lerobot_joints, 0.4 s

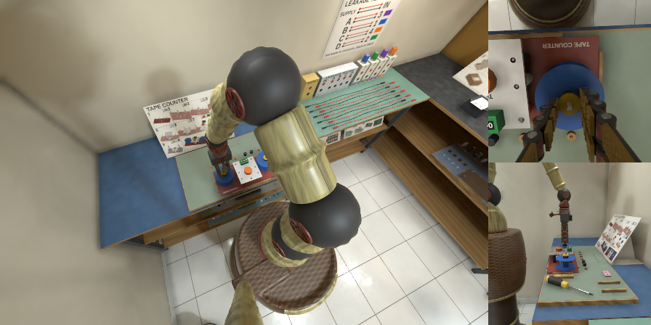R joints -8 2 42 110 0 26 14, 443 58 912, 1 0 -100, 10 100 0, 27. Torso joints 254. Camera 34 161 1728, 43 -23 -87, -47 -88 0
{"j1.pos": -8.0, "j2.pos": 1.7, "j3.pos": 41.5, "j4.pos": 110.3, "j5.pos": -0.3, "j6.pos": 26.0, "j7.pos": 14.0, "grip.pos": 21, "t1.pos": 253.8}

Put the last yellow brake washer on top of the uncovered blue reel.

{"j1.pos": -8.1, "j2.pos": 1.8, "j3.pos": 41.5, "j4.pos": 110.2, "j5.pos": -0.4, "j6.pos": 26.0, "j7.pos": 14.1, "grip.pos": 29, "t1.pos": 253.8}
